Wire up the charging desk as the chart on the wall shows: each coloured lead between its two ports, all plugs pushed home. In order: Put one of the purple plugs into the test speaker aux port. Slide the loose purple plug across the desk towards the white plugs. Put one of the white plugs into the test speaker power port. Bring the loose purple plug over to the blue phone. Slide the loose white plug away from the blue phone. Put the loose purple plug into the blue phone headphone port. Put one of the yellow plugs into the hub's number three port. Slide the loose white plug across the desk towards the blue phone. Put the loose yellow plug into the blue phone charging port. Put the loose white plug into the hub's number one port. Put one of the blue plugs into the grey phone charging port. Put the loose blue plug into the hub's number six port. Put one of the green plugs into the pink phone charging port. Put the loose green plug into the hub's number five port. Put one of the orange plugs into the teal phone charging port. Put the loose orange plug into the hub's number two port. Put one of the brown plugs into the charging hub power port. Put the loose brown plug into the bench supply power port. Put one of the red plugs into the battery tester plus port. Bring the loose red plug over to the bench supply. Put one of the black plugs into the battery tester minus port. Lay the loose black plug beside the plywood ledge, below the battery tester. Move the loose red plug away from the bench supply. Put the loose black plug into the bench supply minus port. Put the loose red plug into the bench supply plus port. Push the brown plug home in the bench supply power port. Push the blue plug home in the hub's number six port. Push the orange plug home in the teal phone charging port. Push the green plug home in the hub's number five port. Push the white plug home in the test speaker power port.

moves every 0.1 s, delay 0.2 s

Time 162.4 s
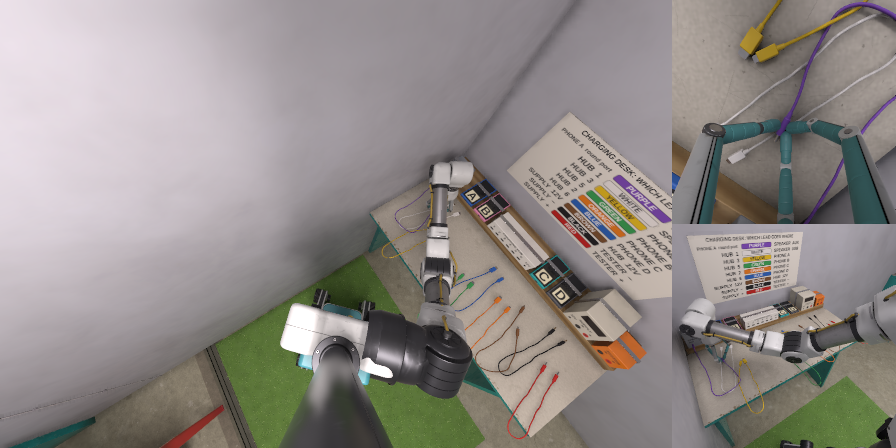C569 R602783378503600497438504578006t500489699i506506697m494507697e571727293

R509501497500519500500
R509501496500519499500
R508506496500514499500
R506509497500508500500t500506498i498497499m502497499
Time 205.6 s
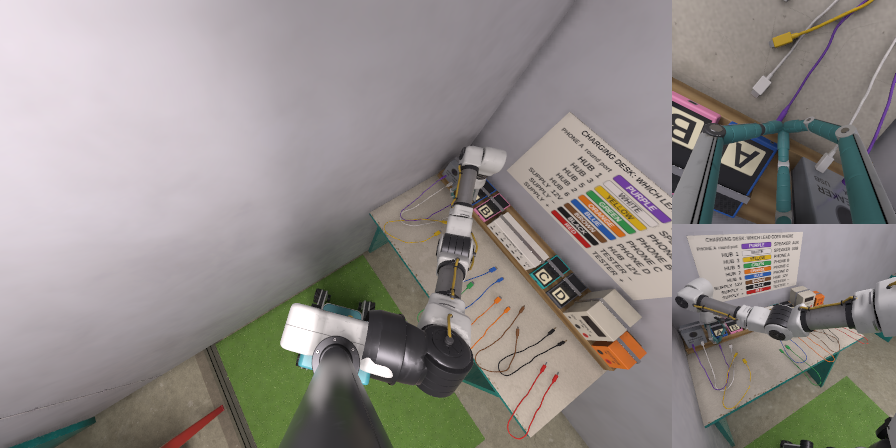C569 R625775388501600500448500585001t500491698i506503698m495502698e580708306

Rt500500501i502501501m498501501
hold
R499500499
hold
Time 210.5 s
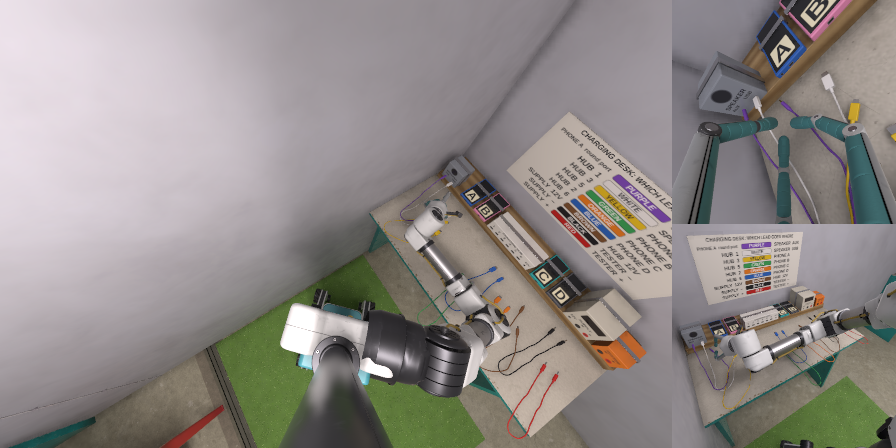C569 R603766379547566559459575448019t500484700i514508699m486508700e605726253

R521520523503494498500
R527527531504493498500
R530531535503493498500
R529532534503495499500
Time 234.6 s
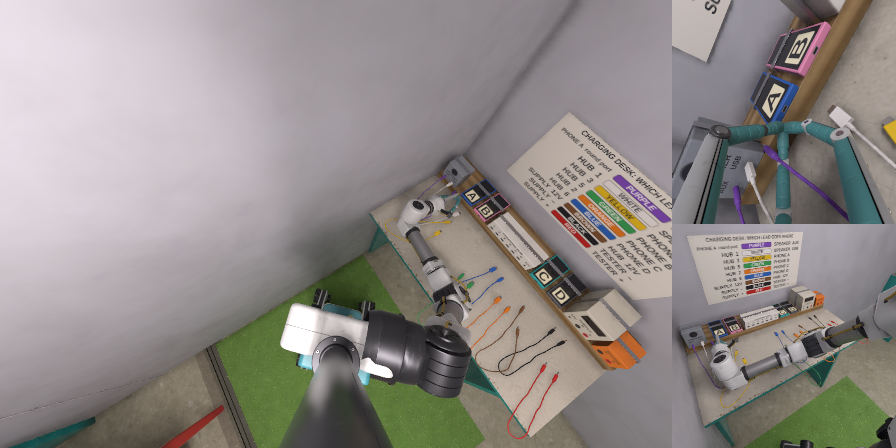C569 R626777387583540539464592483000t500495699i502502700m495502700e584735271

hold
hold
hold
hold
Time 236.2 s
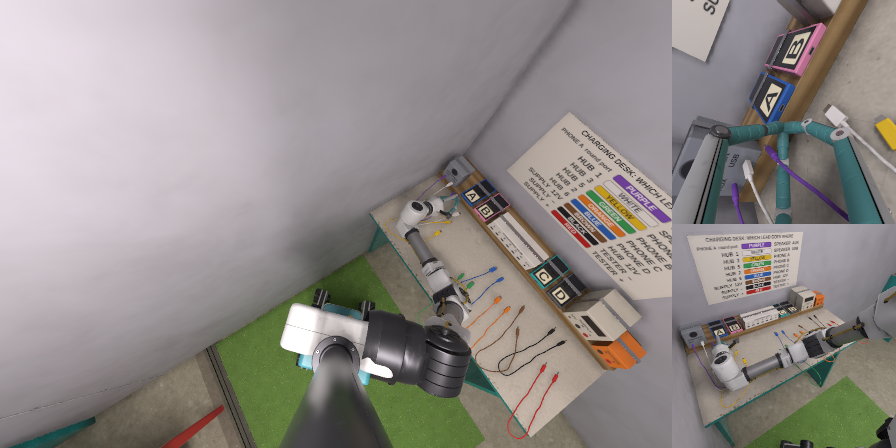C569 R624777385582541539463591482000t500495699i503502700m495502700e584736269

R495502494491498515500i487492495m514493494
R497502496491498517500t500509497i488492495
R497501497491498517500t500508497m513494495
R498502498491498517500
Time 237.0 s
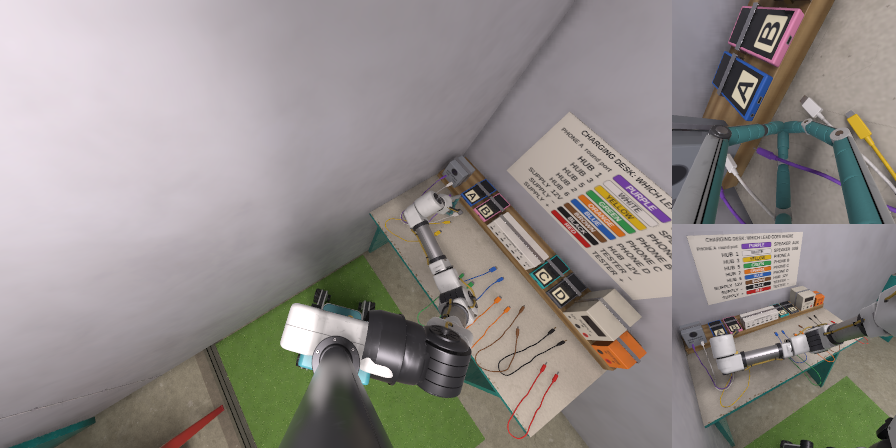C569 R621781381560574531435567464000t500494699i503503700m494502701e588733269

R499503499491497518500
R499504498491497518500
R499504499491498517500
R499504499491498517500
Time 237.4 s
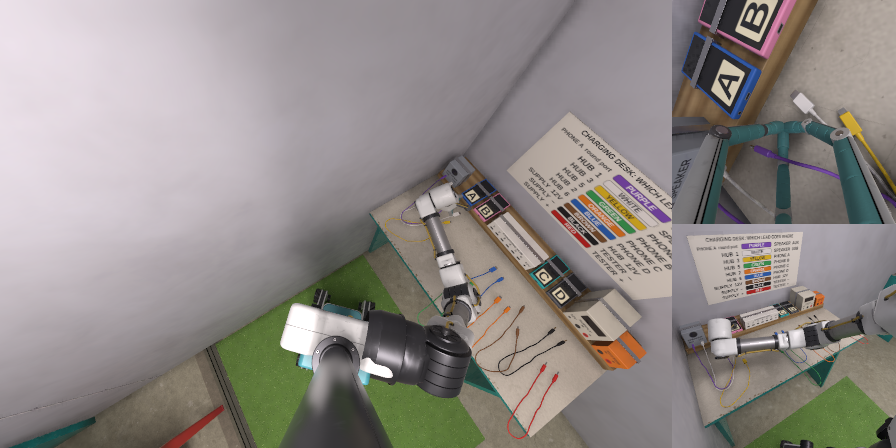C569 R620783381542587524425549456000t500494699i503503700m494502701e590730273

R499504499491498516500t500507497
R499503499494499512500t500501499i496497497m506498497
Rt500490500i509504499m493505499
Rt500483500i517509499m485510499
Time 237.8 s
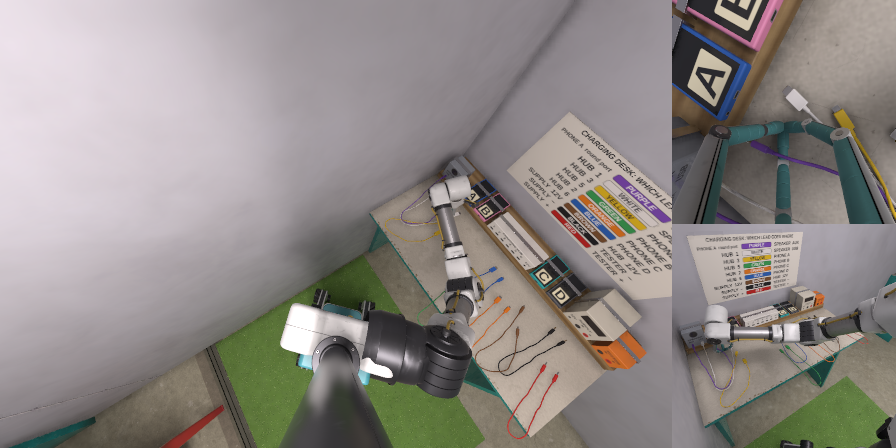C569 R619785380525595515419530450000t500494699i503502700m494502701e591726278

Rt500484500i517510500m485510500
Rt500491500m489507500
Rm494504500
Rm495504500
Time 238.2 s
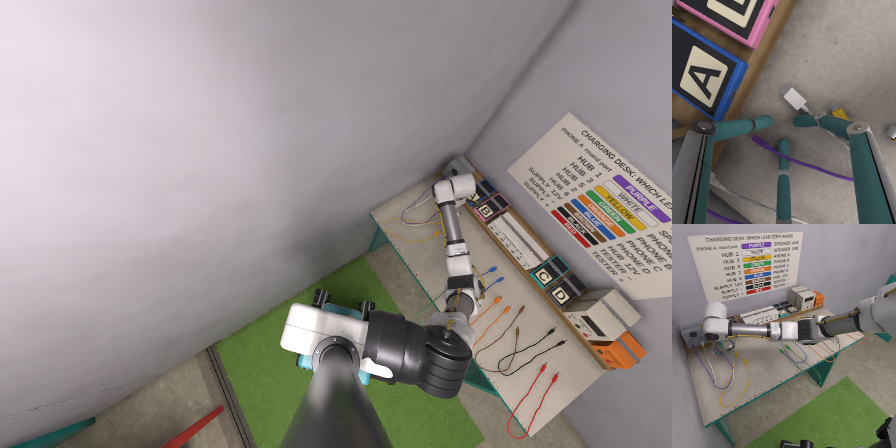C569 R618785380523596515418528450033t500476699i520512699m481511699e591726279

Rm496503501
hold
Ri501501501
Rm498502501
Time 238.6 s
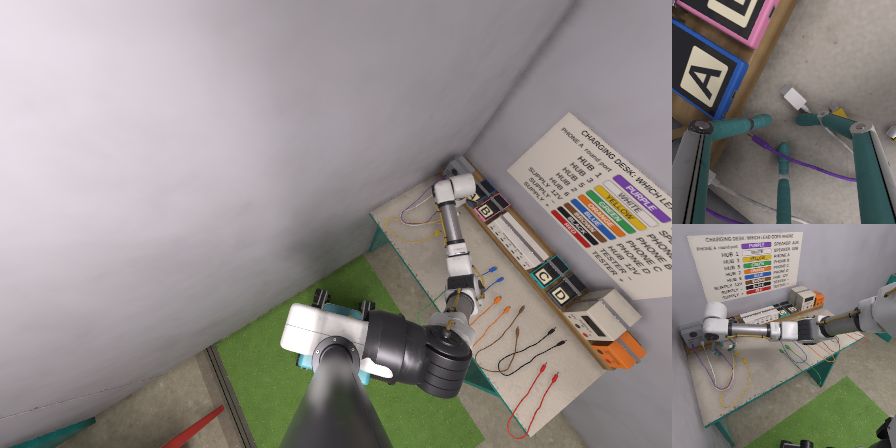C569 R618785380523596515418528450037t500475699i521512699m478513699e591726279

hold
Rm499502501
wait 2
R496501499498499503500t500495500i506504500m495504501
R494501498496499506500i507505500m494505501
R491501498494500509500i508505501m493505501
R490501497494500510500m495504501
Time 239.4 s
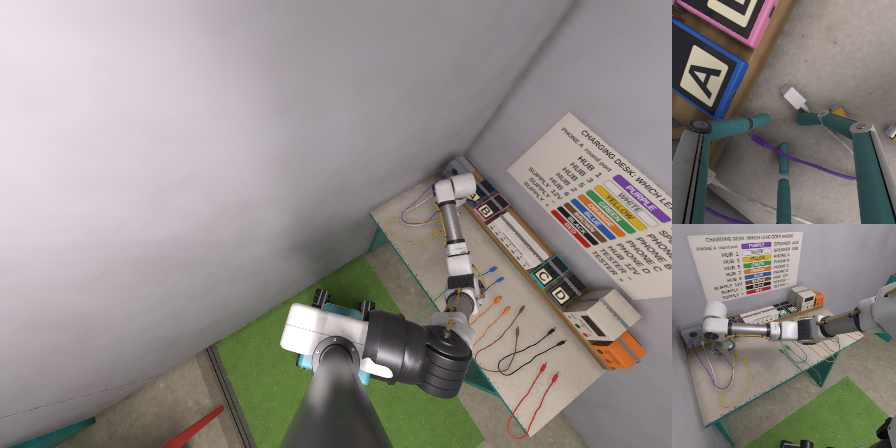C569 R618785380521597513418525449044t500471699i525514699m475514700e591725280

R489501497493500511500
R489501497493500511500
R490501498493500511500i500502500m499502500
R491501498494500509500m500502500
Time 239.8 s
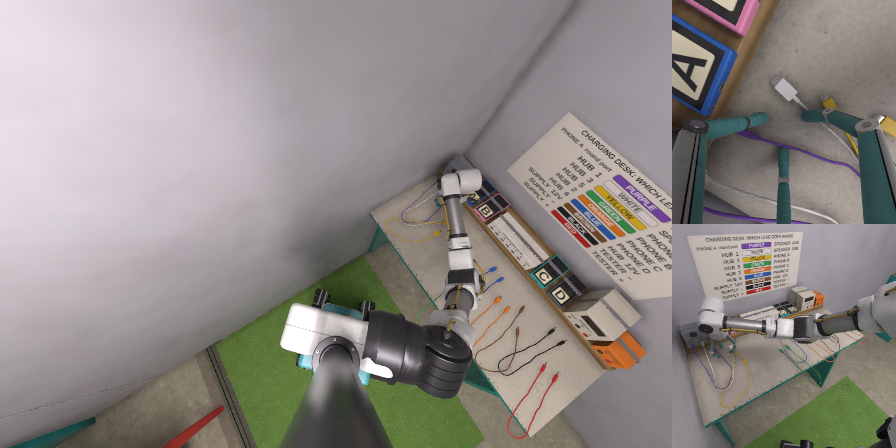C569 R614785379509599505415510448050t500471699i529516700m471516700e591723284

R493500498496500506500i499501500m501501500
Ri498499500m502499500
Ri498498499m502497499
hold
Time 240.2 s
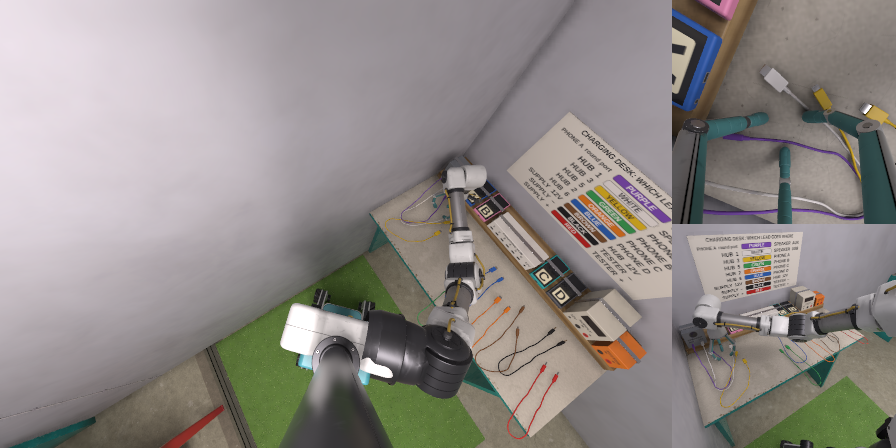C569 R611786378500600500415500447050t500471699i528517700m472518700e590720288

Ri499499500m501498500
hold
hold
R499497500
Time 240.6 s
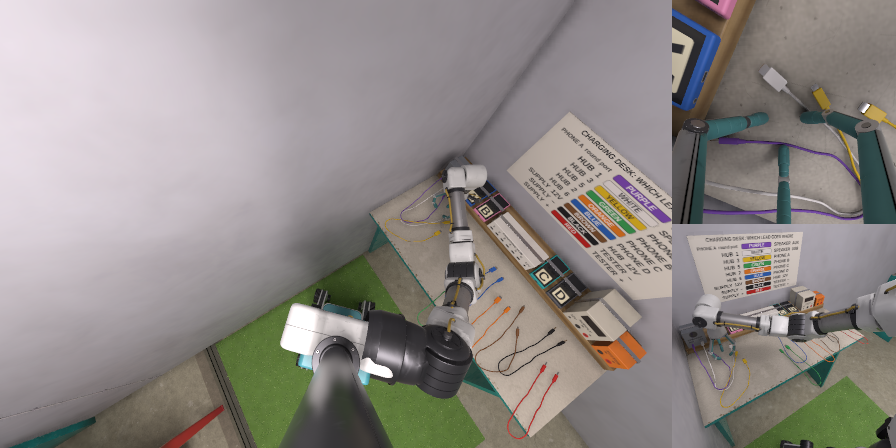C569 R611785378500600500415500447047t500471699i526515700m474515700e590720288

R499494501
R499488500
R499484499501499499500t500502500i497498500m503499500
R497483497505496496500t500508500i492495500m508496500
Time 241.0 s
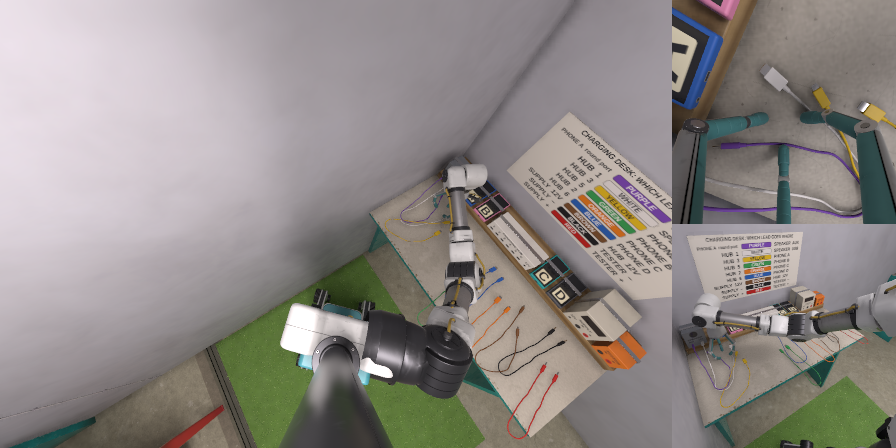C569 R611784378500600500415500447047t500471699i526515700m474515700e590720288

R494486495510492491500t500512500i489494500m511494500
R491488493514489487500t500501500i497498499m503498499
R490489493515488486500t500506498i492495497m508495497
R490489494515488486500t500504500i497498500m503498500
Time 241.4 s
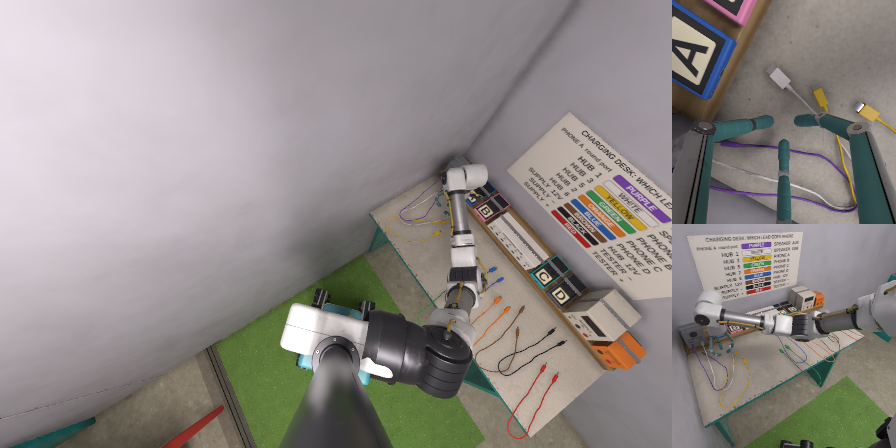C569 R610779377508599509419512442026t500480699i517510699m483510700e593724281

R490490494515488486500t500505499i495497499m505497499
R490491494515488486500t500505499i494497499m506497499e507513460
R490490494516488485500t500499501i501501501m499501501
R491490494516488485500t500502500i498499500m503499500
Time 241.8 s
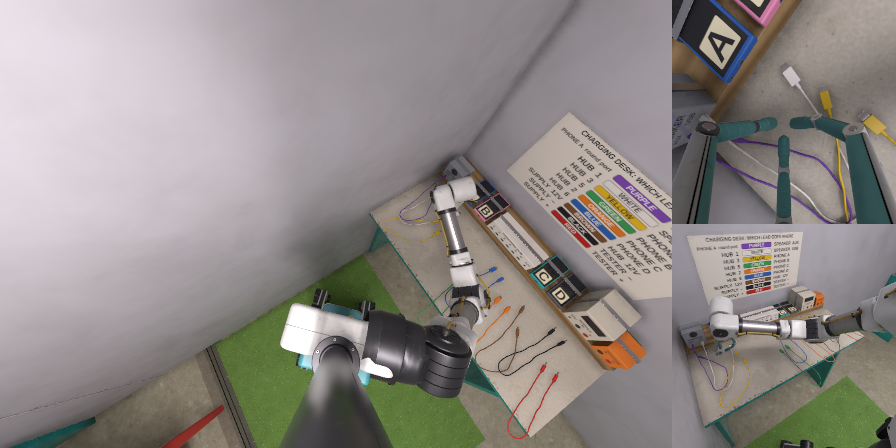C569 R608775377521594528432535436015t500485698i511506698m489506698e596729267

R491490494516488485500t500498502i504502502m496502502
R491491494515488486500t500499501
R491491495516487486500
R492492495516487485500
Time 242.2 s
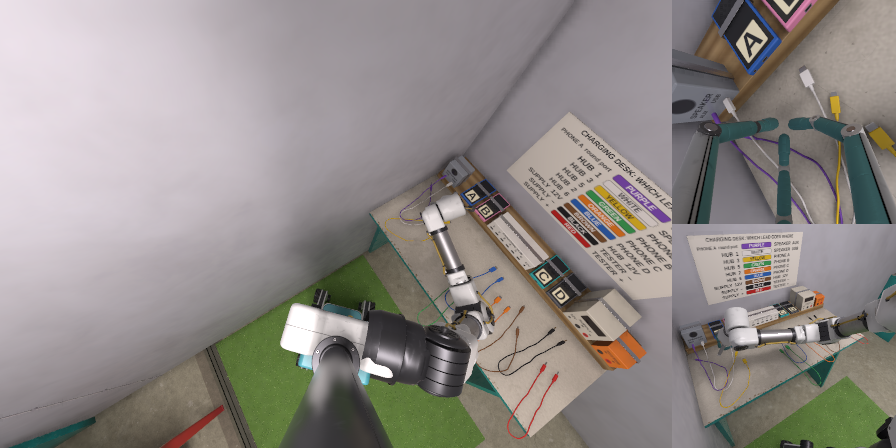C569 R607771377531582548449557436018t500484700i513508699m487507700e598732254

R492493495515488486500
R494495496511492490500
hold
R498499499
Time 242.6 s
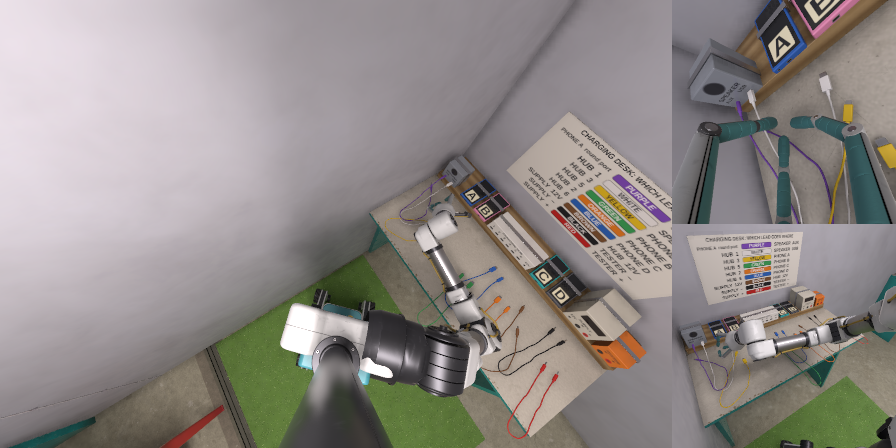C569 R605767377535568565467574441019t500483700i514508700m486508700e600732243

hold
hold
hold
hold
hold
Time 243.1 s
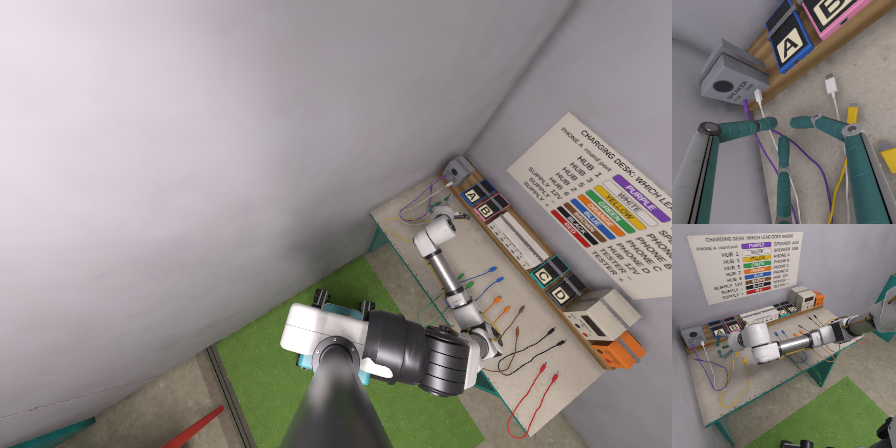C569 R605766377535566567469575442019t500483700i514508700m486508700e600732241

hold
R497506502499495500500t500506500i495497500m505497500
R496513505497490500500
R496518508496486501500t500506500i495497500m505497500
R496521510495484501500t500506500i495497500m505497500e515487501
R496522510495483502500t500506500i495497500m505497500
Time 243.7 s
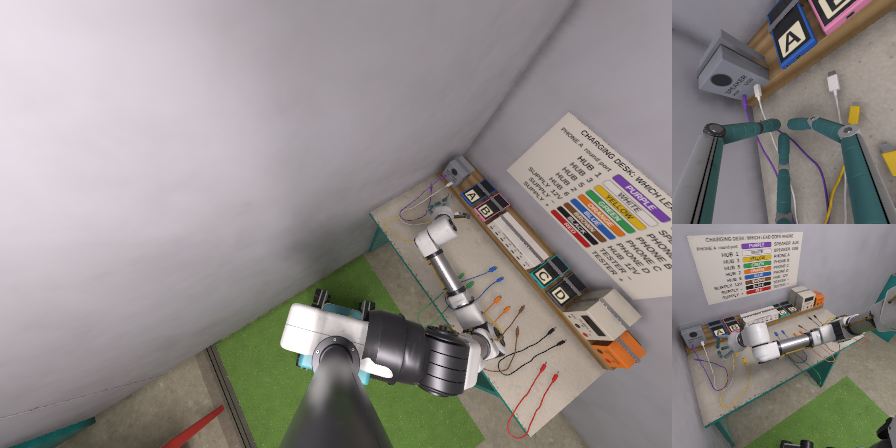C569 R603770378530567568474574438008t500490700i509505700m491505700e603730242

R495522511495482502500t500506500i495497500m505497500
R496520513496482502500t500504498i496498498m504498498
R497519516496483502500t500507498i493496497m508496497
R498515524497487501500i492495497
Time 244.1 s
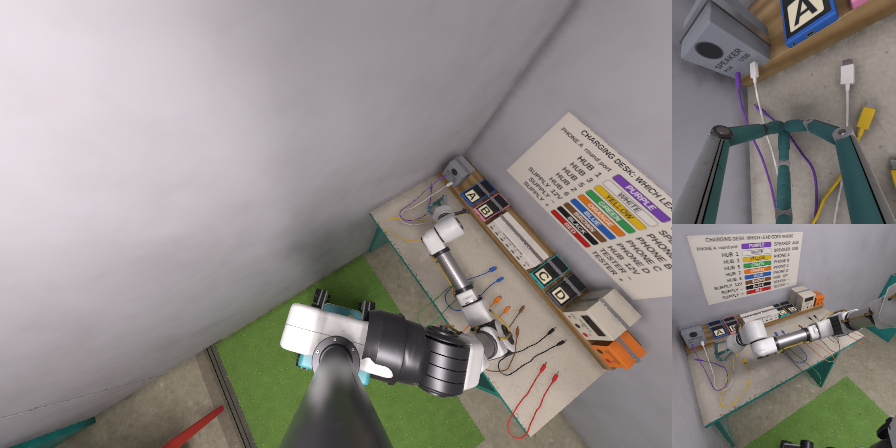C569 R601777382515572568486570430000t500495700i505503700m494503700e607725244

R499512532498491501500t500506498
R499511537498495500500m507495497
R500510536499497500500
R500511527t500507497i491494496m509494496
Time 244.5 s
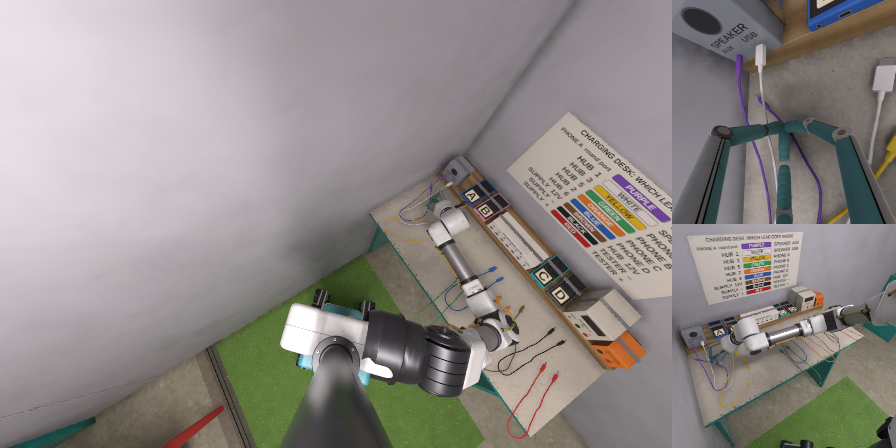C569 R600782392505574567494567426000t500495700i505503700m495503700e608723253

R499512516
R499509507
hold
R499503500m508495497
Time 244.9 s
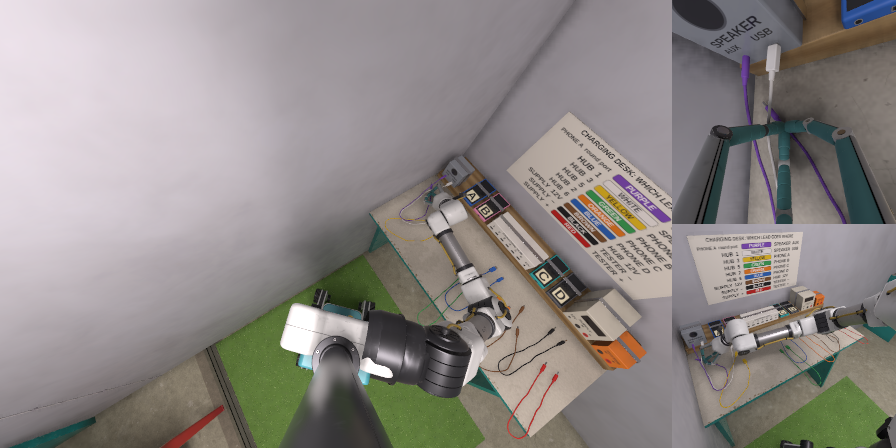C569 R600786399505574567495567426000t500495700i504503700m496503699e605724260

hold
Ri492495497
hold
hold
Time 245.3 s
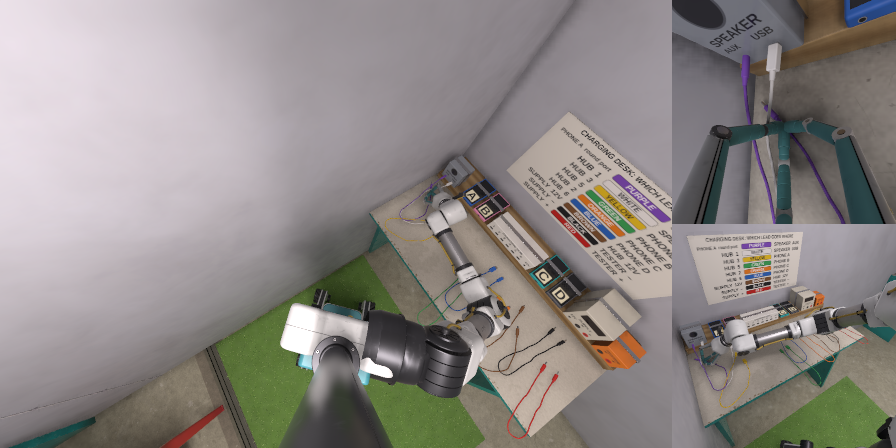C569 R601786400505574567495567426000t500495700i504503700m496502699e605724260

hold
R499503497
R500503495
R501502492e502501492
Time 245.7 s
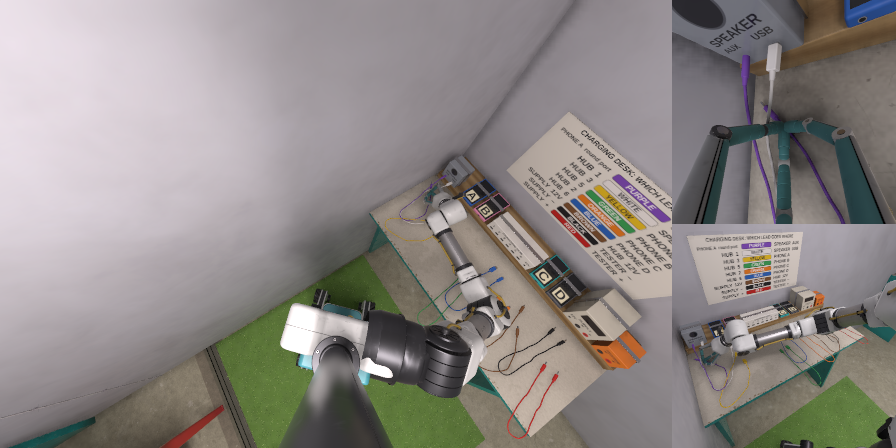C569 R601786399505574567495567426000t500495700i504502700m496502699e605724260

R502502489
R503502485
R504502484
R505502482
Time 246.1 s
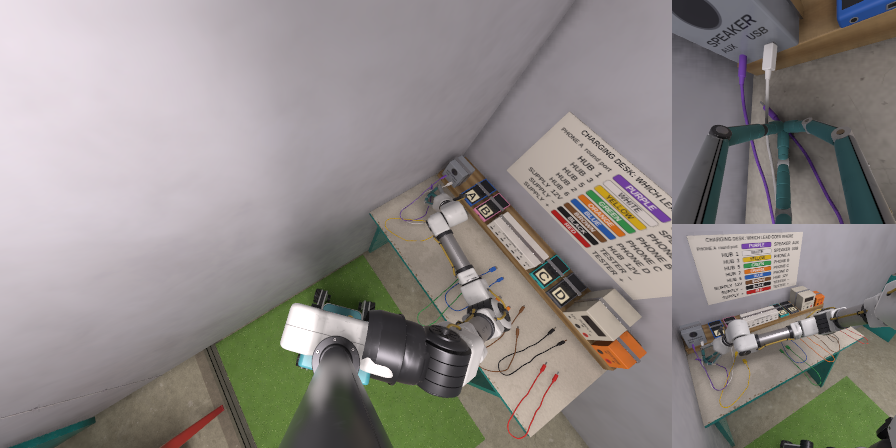C569 R601786397504574567495567426000t500494700i504502700m495501699e606724257

R505502482500502500500
R505502483500506500500
R504502485500510500500
R502502488499513500500
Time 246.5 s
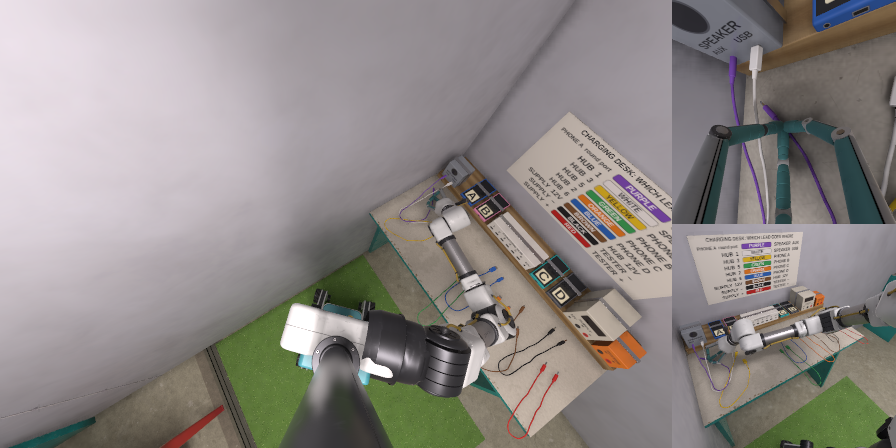C569 R603786392506574567493567426000t500494700i504502700m495501700e607724253

R502502489499514500500
R502502490499515499500
R502502490500515499500
R502502490500516499500
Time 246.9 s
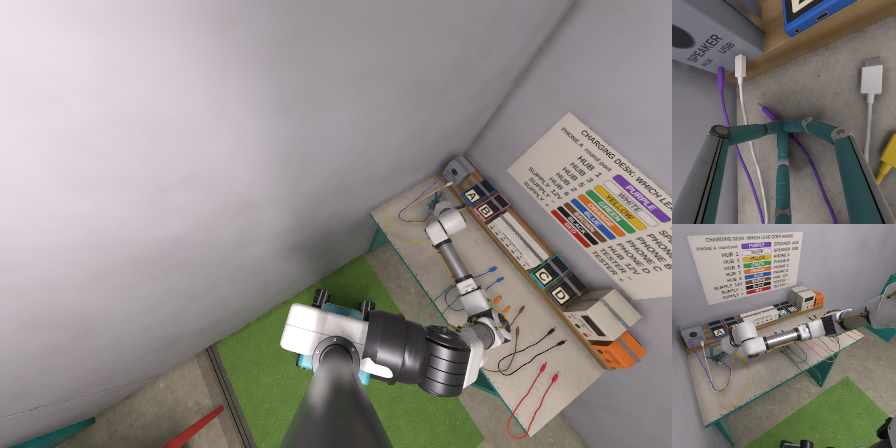C569 R605786388515574565482567428000t500494700i504502700m495501700e604727251

R503502490500516500500
R503502490499516500500
R504502490499515500500e484512502
R503502491499515500500e483512503
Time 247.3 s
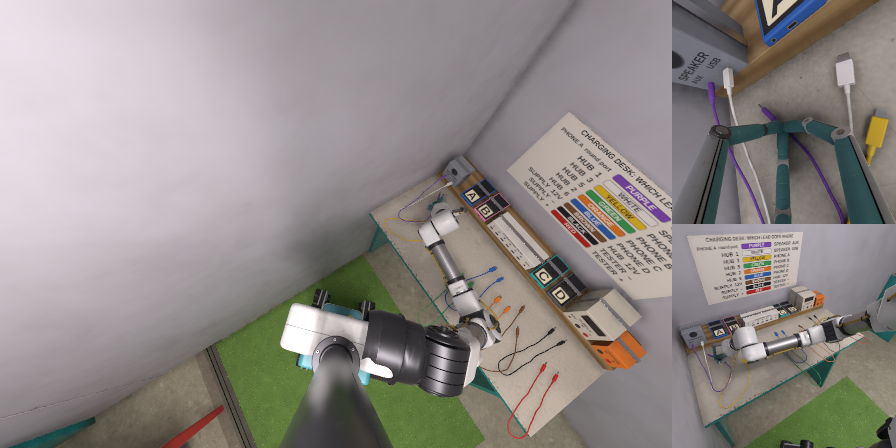C569 R607786386526574562470567432000t500494700i504502700m495501700e599732251

R504502491500516499500e483511504
R504502491500516499500e485509505
R504502491500516499500e486508506
R504502491500515500500e486508507
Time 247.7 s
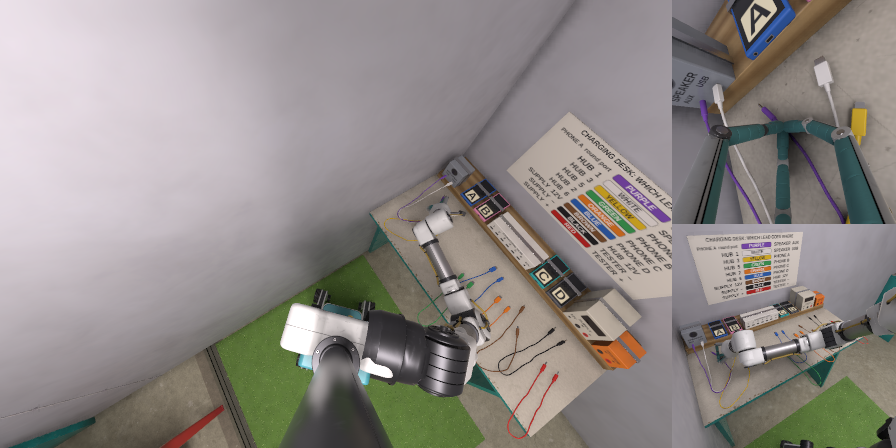C569 R609786383536574556459567438000t500494700i504502700m495501700e594736252

R504502491500515500500
R505502491499515500500
R505502492499515500500
R505502492499511499500
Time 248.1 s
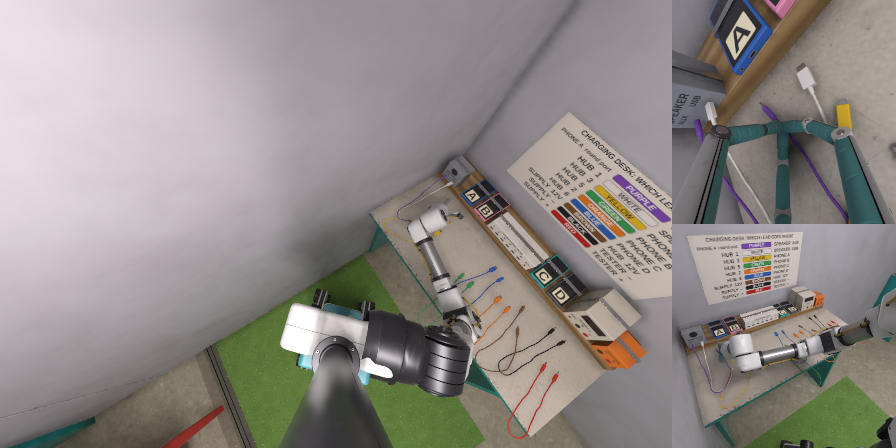C569 R611786380545574550449567446000t500494700i504502700m495501700e589738254

R504502492
R504502493
hold
hold
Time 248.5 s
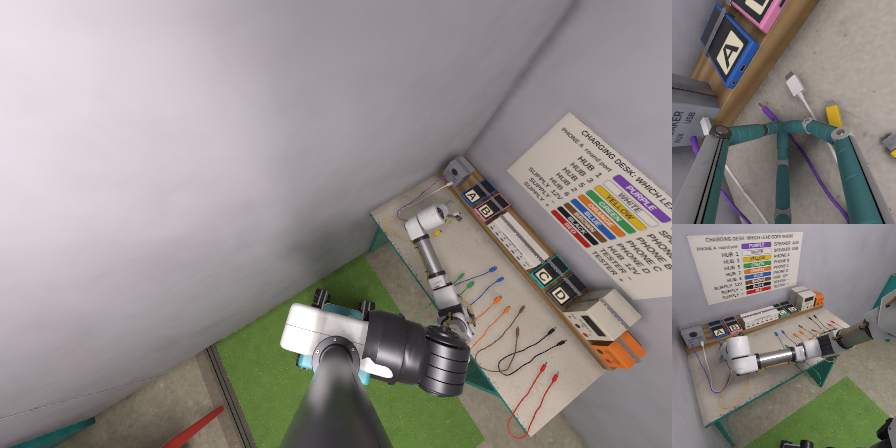C569 R613786378550574545445567450000t500494700i504502700m495501700e587739255

hold
hold
hold
R500502499500501500500
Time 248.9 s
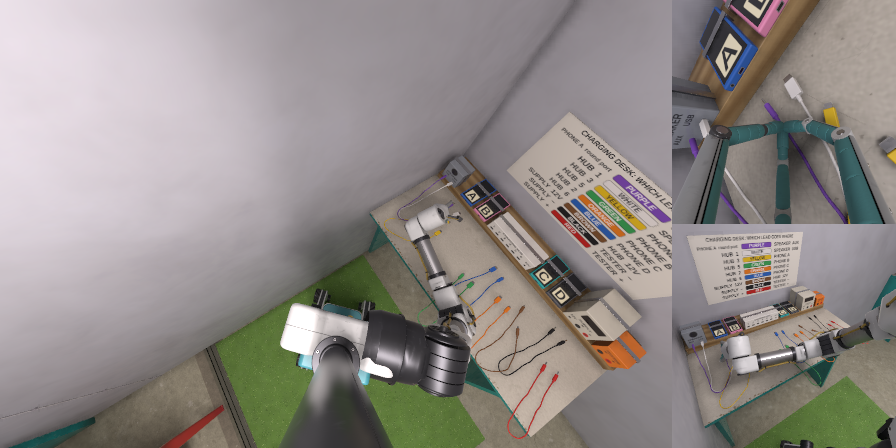C569 R613786378550574545445567450000t500494700i504502700m495501700e587739255

R497503502502504498500m509497497
R495503505503508496500t500508498i493496497
R494502505503507496500m508497497
R496500504502505497500t500507498
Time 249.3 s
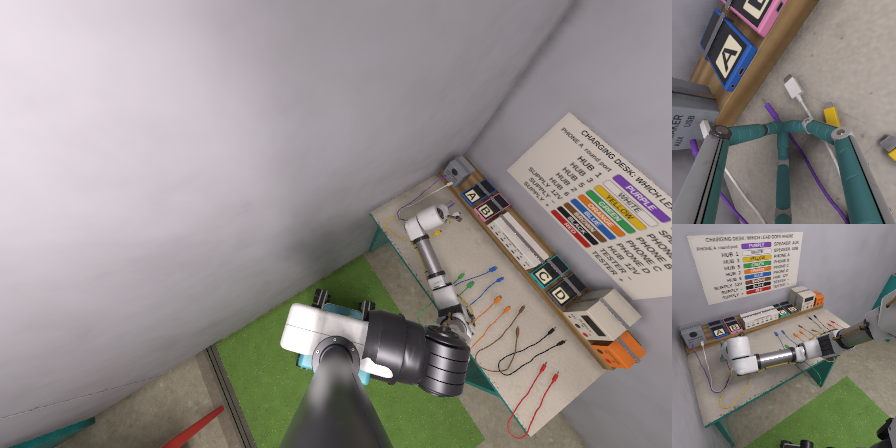C569 R613786379553573544444569453000t500494700i504502700m496502699e585740257

R499498503503504496500t500503498i497499498m503499498
R501497504504506495500t500495499i504503499m496503499
R501497504504505495500t500490500i508505500m491505500
Rt500490500i508505500m492505500
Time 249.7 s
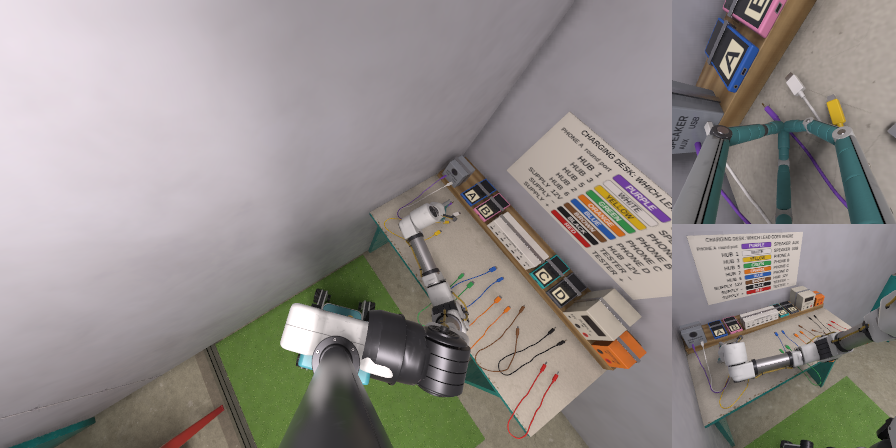C569 R612785380558569543445573459000t500493699i506503699m494503699e582741259

hold
hold
hold
hold
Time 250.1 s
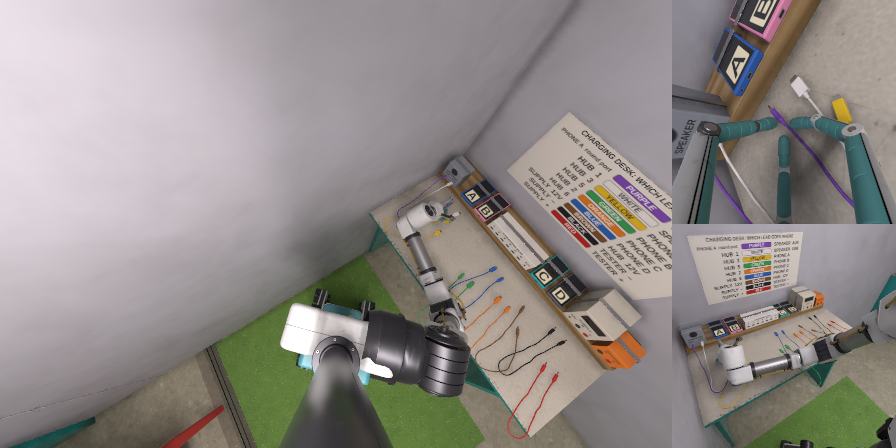C569 R613784381561566543446575462019t500483699i514508699m486508699e581741260

R505501504500501500500
R512501508500502500500
R517501511500503500500
R516501510500503500500
R511503507
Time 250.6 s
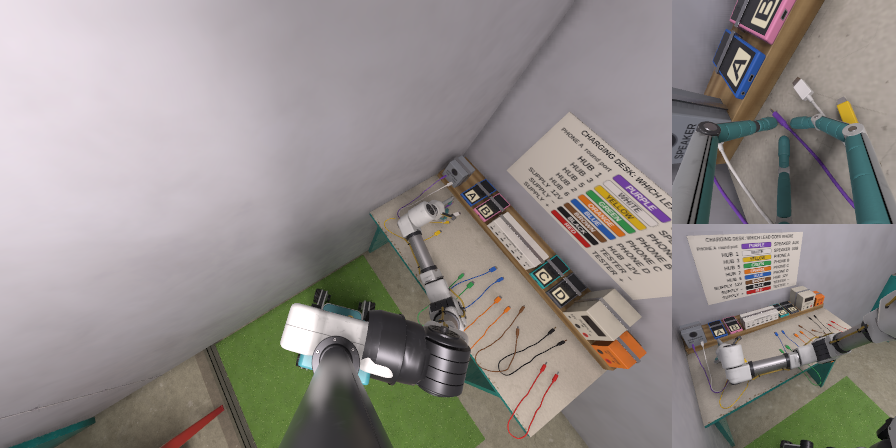C569 R616785383562566542445575463019t500483699i514508699m486508699e581740262

R505505503t500502500i498499500m501499500
Rt500505500i496498500m503498500
R500505500m503499501
Rt500505500i497499501m503500501
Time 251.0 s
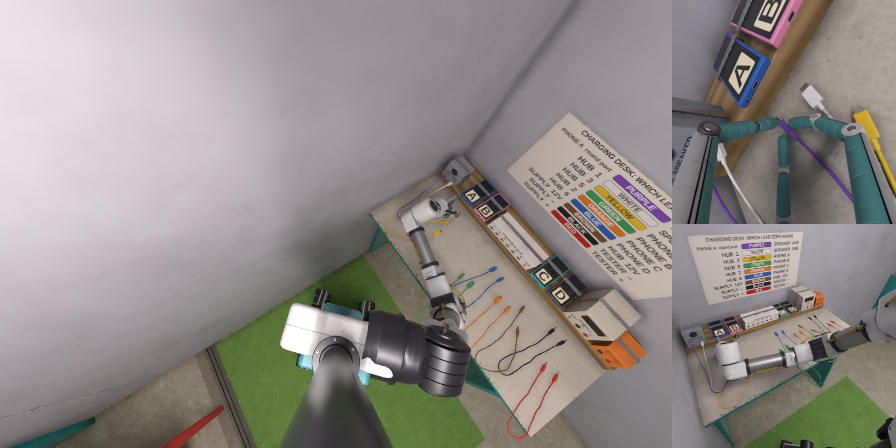C569 R619785385563566541444575464014t500486699i512505699m488505699e581739265

Rt500504500i497500501m503500501
R499503499t500502499i497500499m503501499
R499502499t500502499i496500499m504500499
R499497499t500504499i494499498m506499498
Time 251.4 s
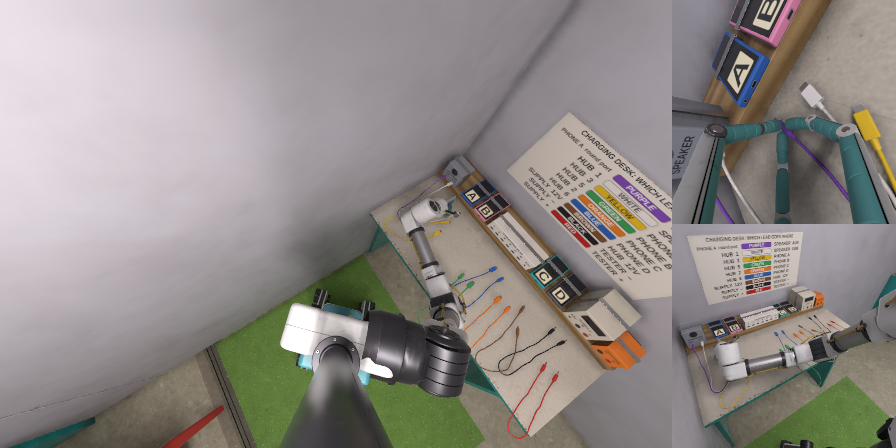C569 R619786385563566541444575464006t500491699i509503699m490503699e581739265

R499491498
R497486497
R495484496t500501500m506498499
R493486496
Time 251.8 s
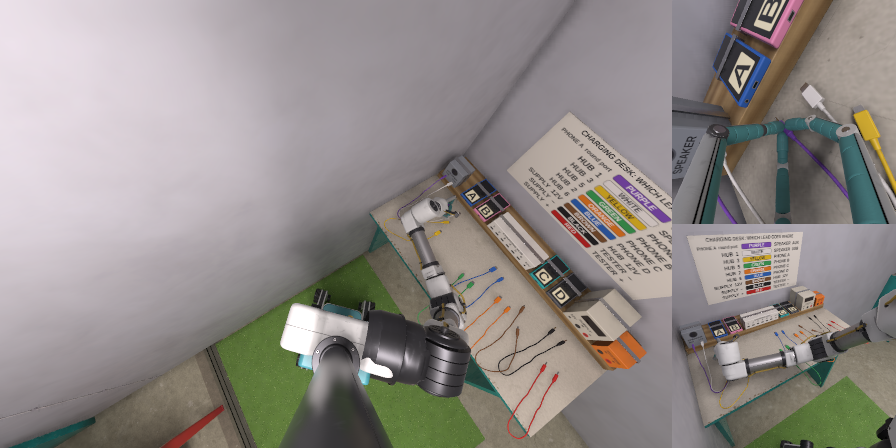C569 R619784384563566541444575464003t500494698i508503699m491503699e581739264

R494490497i494498498
R496495498
Ri495499498m505499498
Rt500498501i501502502m499502501
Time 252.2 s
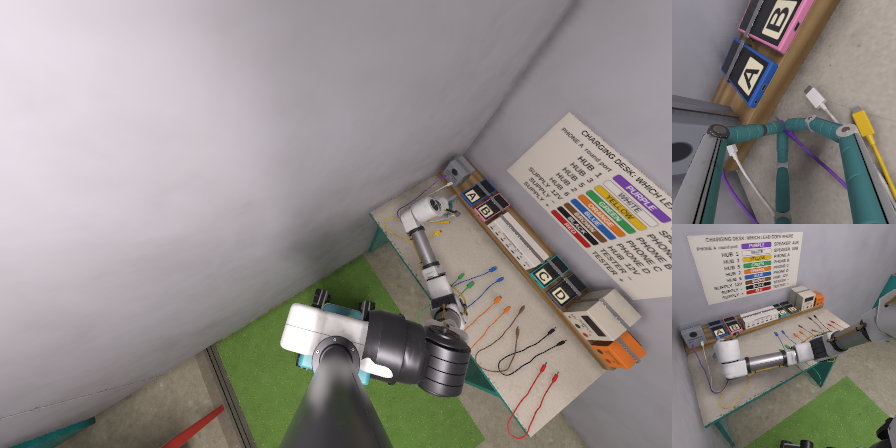C569 R618780383563566541444575464000t500494699i506503698m494502699e582739264

hold
Ri501501501
hold
hold
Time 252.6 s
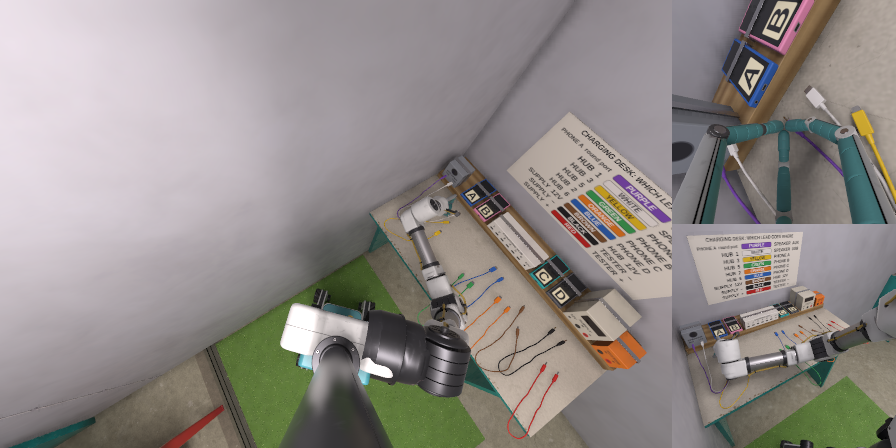C569 R617780383563566541444575464003t500492700i507504700m493504700e582739264

hold
R499499499
hold
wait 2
R494501497t500496500i503502500m497502500
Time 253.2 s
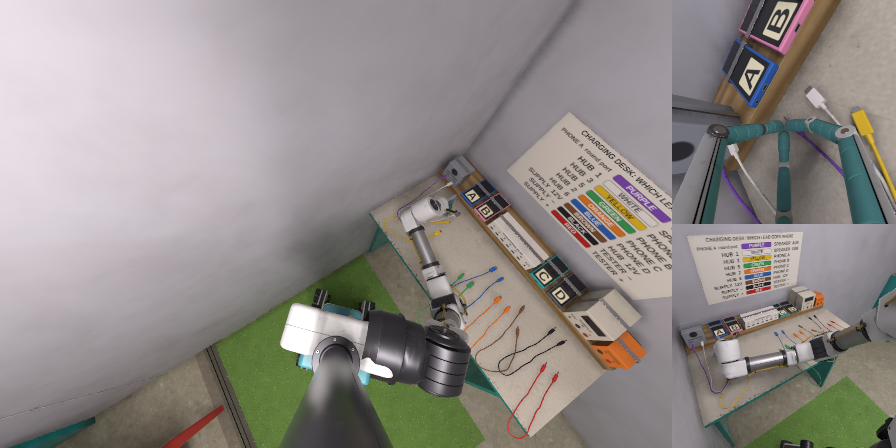C569 R617780383563566541444575464003t500492700i507504700m493504700e582739264

R490502494500499500500t500492500i507504500m493504500
R487502493
R489502493t500496500
R492502495
hold
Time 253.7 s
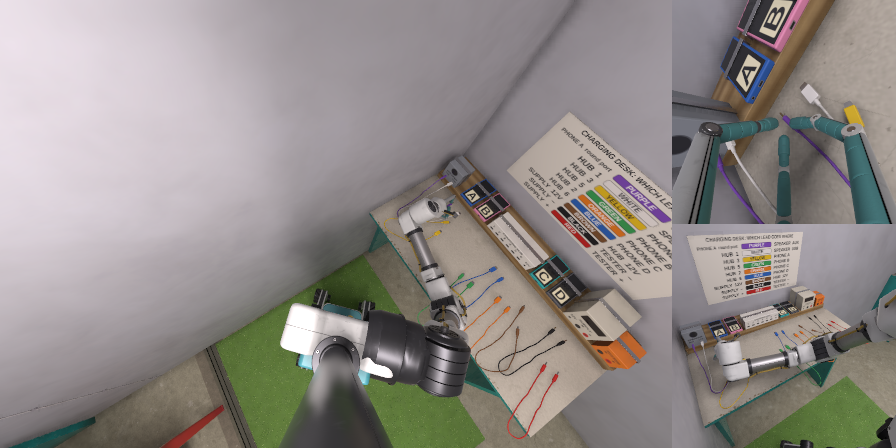C569 R615780381562566541445575463019t500484700i514508700m486508700e581740262

hold
hold
hold
R505503503501500499500
R511506507501501498500
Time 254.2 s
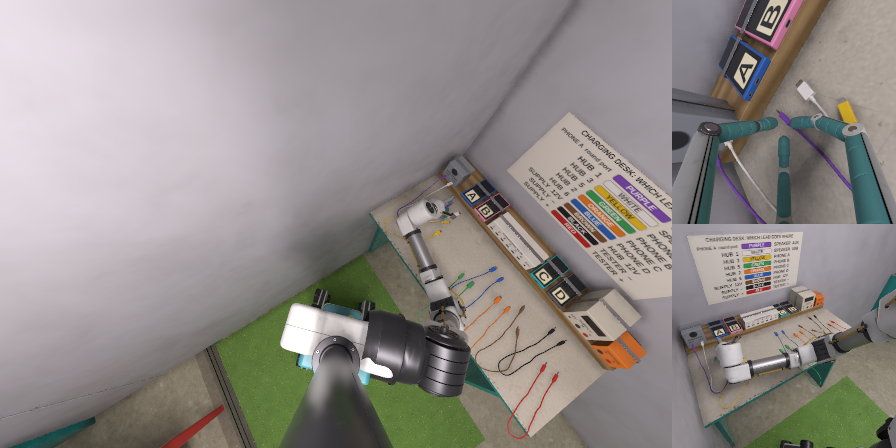C569 R614781381562567541445575463019t500484700i514508700m486508700e581740262

R514510508
R512512507501500498500
R507512503501500499500
R503509500t500503500i497498500m503498500
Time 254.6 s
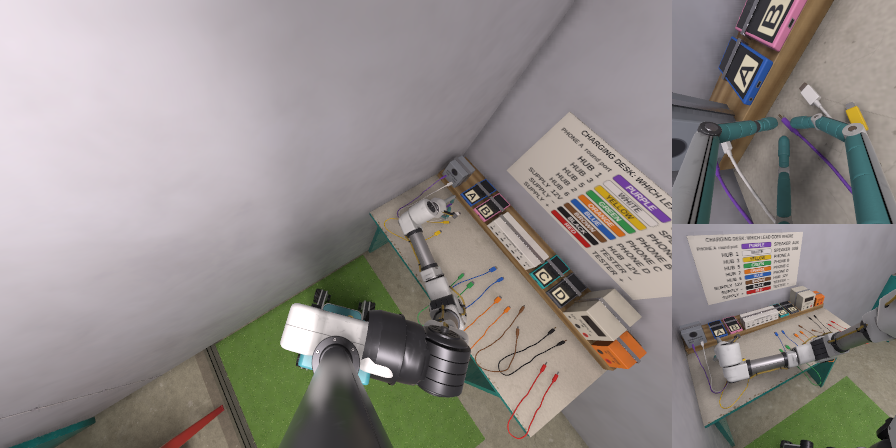C569 R618783383564565541446576464020t500484700i514508700m486508700e581740263

R500506499t500505500i495497500m505497500
R499505500t500505500
R499504500t500505500i496498500m504498500
R499504500t500504498i495498498m506498498
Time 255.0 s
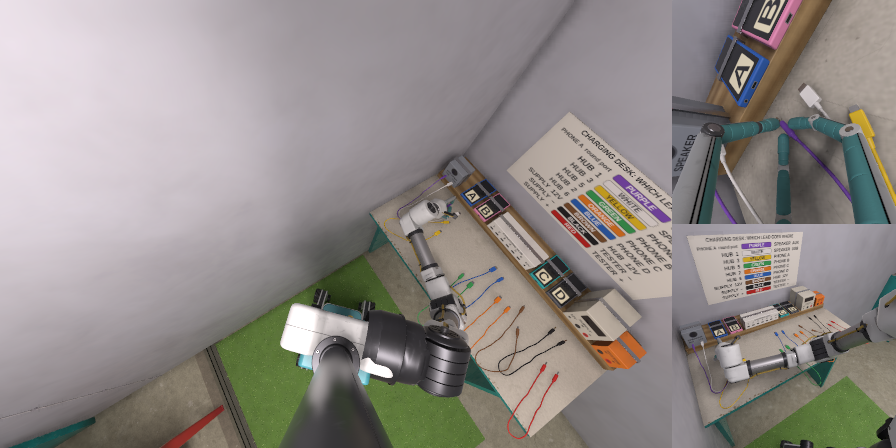C569 R619785384564564542446576465009t500489700i510505699m490505700e581740263

R499504499i495499498
Rt500503499i493499498m507499498
R499503499
Ri494500499m506500499
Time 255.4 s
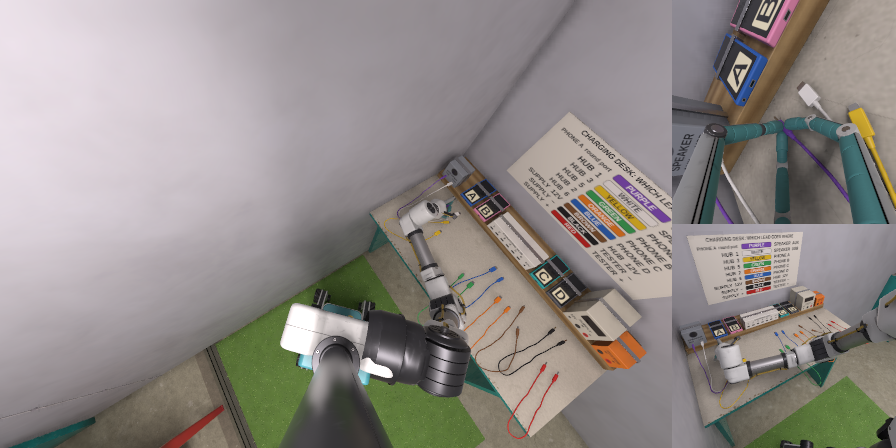C569 R619786384564564542446577465004t500493698i509502698m492502699e581740264

hold
hold
R499498499
R499493499
